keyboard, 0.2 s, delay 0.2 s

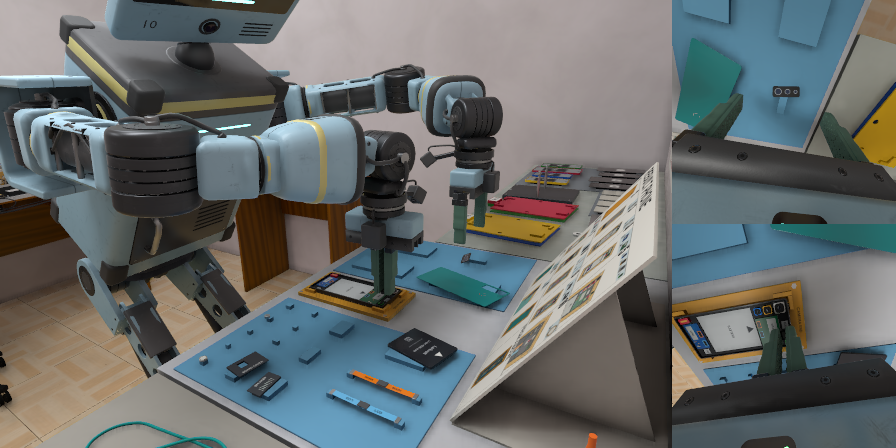R 62 309 631, -1 100 0, 85 0 -53, 7. L 244 276 792, 0 100 0, 58 0 82, 100. Base. Camera 1098, -2 31 95, 100 5 0

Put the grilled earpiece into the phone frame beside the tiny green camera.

R> r1 x3
